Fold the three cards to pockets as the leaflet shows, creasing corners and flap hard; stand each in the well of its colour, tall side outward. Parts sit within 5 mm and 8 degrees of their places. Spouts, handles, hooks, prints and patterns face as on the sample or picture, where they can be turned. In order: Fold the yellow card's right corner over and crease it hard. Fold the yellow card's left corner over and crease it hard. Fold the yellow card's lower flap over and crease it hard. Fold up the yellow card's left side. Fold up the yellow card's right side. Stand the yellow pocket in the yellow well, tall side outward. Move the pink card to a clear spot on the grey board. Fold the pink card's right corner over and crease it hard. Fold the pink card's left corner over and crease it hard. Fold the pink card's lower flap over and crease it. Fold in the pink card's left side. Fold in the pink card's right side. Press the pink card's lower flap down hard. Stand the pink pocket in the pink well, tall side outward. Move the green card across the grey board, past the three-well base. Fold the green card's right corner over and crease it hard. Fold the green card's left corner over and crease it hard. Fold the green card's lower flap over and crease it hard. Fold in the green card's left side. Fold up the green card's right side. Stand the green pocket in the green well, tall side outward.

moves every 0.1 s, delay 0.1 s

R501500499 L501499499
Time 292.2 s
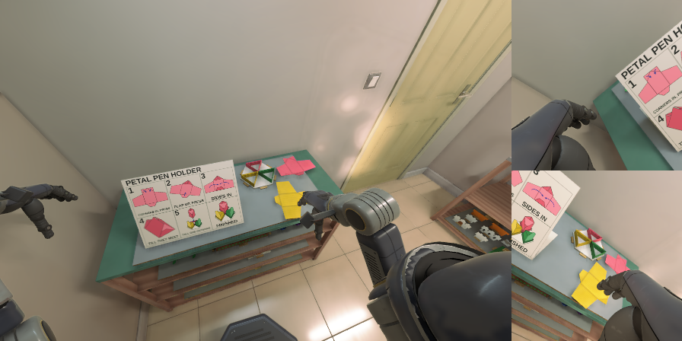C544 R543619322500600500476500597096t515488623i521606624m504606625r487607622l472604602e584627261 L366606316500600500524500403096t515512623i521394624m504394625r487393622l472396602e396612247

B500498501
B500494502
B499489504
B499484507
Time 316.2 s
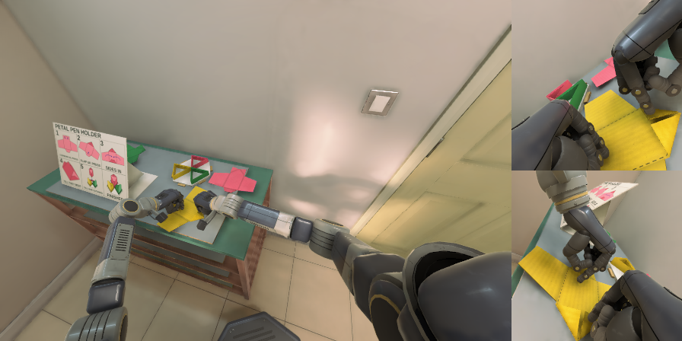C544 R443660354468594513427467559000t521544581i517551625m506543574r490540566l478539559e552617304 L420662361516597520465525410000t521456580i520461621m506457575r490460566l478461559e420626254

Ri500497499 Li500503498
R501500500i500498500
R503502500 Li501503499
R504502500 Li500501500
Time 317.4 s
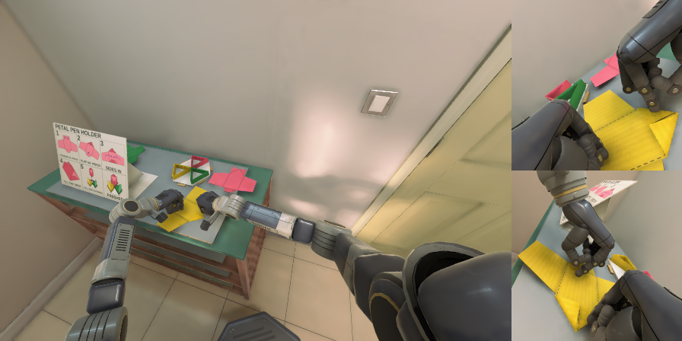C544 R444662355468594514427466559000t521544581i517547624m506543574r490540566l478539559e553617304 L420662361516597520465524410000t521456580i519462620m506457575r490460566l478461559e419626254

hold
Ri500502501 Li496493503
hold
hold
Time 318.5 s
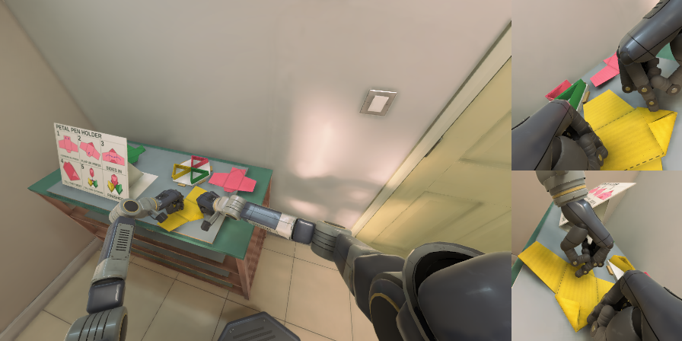C544 R444662356466593514427465559000t521544580i517547624m506543574r490540566l478539559e552618304 L419662361515597520465524410000t521456580i519460621m506457575r490460566l478461559e419626255

hold
Ri499503501 Li496492503
Li496493503
hold
Ri499504501
Li497495503
Li497495502
Ri499505502
hold
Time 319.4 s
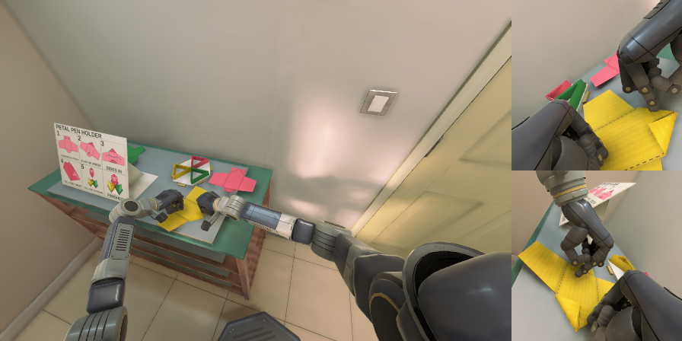C544 R444662356466593514427465559000t521544580i517547624m506543574r490540566l478539559e552618304 L419662361515597520465524410000t521456580i519461621m506457575r490460566l478461559e419626255

hold
Ri499504501
Ri499503501 Li497495502
Li498496502
R500510499
R500499499498500496500i499504501 Li498497502
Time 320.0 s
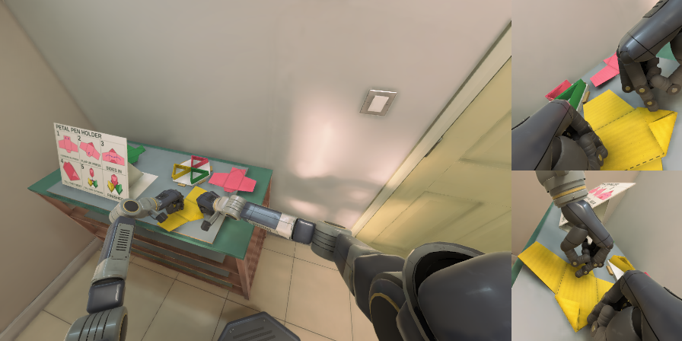C544 R444662356466593514427465559000t521544581i517547624m506543574r490540566l478539559e552618304 L419662361515597520465524410000t521456580i519460620m506457575r490460566l478461559e419626255

R496491495i499504501e497494507
R485489485499500498500 Li498497502
R482496479499500498500i500499500
R489507486 Li498495502
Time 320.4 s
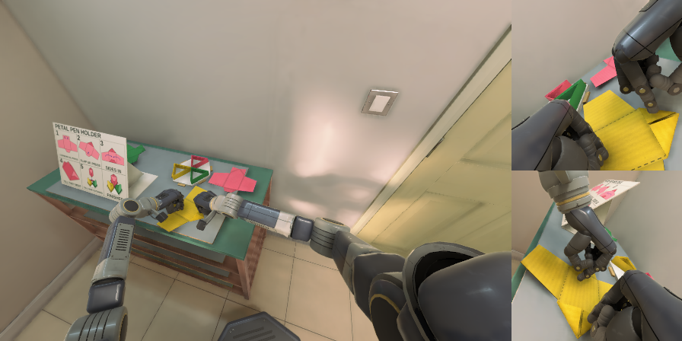C544 R442659352470595512426469560000t521544581i517549625m506543574r490540566l478539559e551616305 L420662361516597520465524410000t521456580i519463620m506457575r490460566l478461559e419625254

R498511496 L500501498501500500500i498495502
R501507500 L500494499502500499500i498495502
L495487502503500498500
L481485509503500498500i499496502
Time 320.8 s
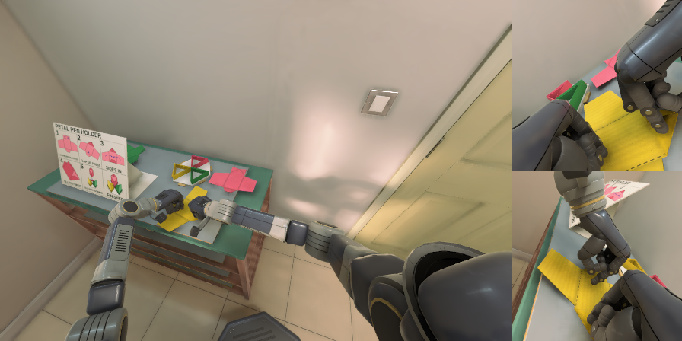C544 R439662349471595512426470560000t521544581i517547624m506543574r490540566l478539559e549618303 L420661361516596521465526410000t521456580i518458622m506457575r490460566l478461559e420626254

L470490516503500497500i499496502
L466500519504500497500i499496502
L472508516503500498500i500499501
L486513508i500499500
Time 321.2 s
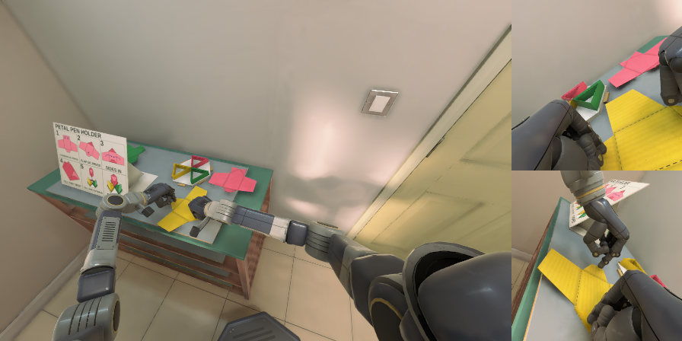C544 R439662349471595512426470560000t521544581i517547624m506543574r490540566l478539559e549618303 L408658367520594526466531411000t521456580i517453624m506457575r490460566l478461559e414620261

L498512500
L505506497501500501500
L506501496
Ri500501500 L505497496i499497501
